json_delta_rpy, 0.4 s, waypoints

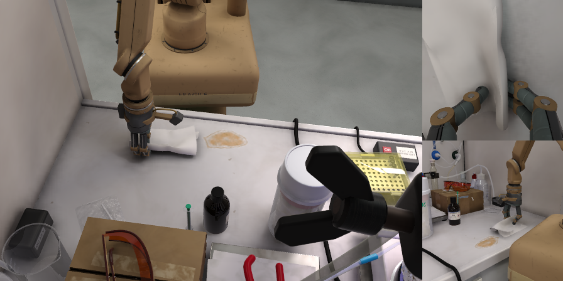R 336 -95 915, 1 0 -100, 98 -18 1, 11, tips 0 -12 122, 10 14 123, -10 14 123. Camera 928 4 1638, -64 5 -77, 5 100 2

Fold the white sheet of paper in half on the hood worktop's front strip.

{"arm": {"position": {"x": 0.0, "y": 0.1, "z": 6.0}, "rotation": {"roll": 0.0, "pitch": 0.0, "yaw": 0.5}, "grip": 0.41, "thumb": {"thumb_x": 0.0, "thumb_y": -19.2, "thumb_z": 0.1}, "index": {"index_x": 0.0, "index_y": 15.3, "index_z": 0.0}, "middle": {"middle_x": 0.0, "middle_y": 15.3, "middle_z": 0.0}}}
